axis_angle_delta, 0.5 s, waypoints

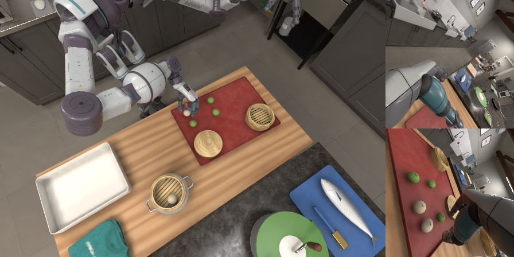R 591 -153 83, 16 -45 -88, 98 16 9, 30, tips 21 23 153, 22 94 155, 9 54 93. L 752 321 429, 31 -90 -32, -87 -40 29, 119, tips 21 14 152, 30 -130 154, 6 -130 154. Base. Camera 897 -517 996, -23 31 -92, 81 59 0

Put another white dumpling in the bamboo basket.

right position: -2.0 4.0 -1.8; rotation: -0.36 0.51 0.78 6.1; gripper: 3.0; thumb: 0.0 0.0 0.0; middle: 0.0 0.0 0.0
left position: 0.0 0.0 0.1; rotation: 0.22 -0.24 -0.95 0.5; thumb: 0.0 0.0 0.0
base: 0.0 0.0 0.0
